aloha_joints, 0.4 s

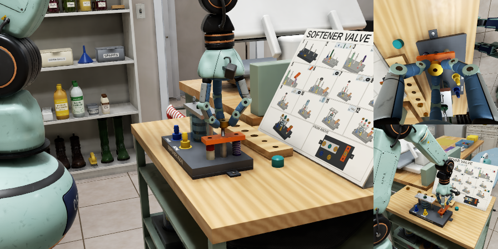R joints 6 13 119 2 41 -154, 399 -42 106, 1 0 -100, -84 54 -1, 23, tips 0 -20 146, 16 10 146, -17 10 146. Torso joints 286. Base. Camera 174 -890 340, 16 95 -26, 98 -19 -5
[0.106, 0.223, 2.070, 0.027, 0.712, -2.692, 0.16, 0.000, -0.020, 0.146, 0.016, 0.010, 0.146, -0.017, 0.010, 0.146, 0.286, 0.000, 0.000, 0.000]

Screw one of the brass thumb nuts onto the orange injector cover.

[0.104, 0.240, 2.079, 0.029, 0.687, -2.693, 0.06, 0.000, -0.009, 0.141, 0.002, 0.001, 0.138, -0.002, 0.001, 0.138, 0.286, 0.000, 0.000, 0.000]
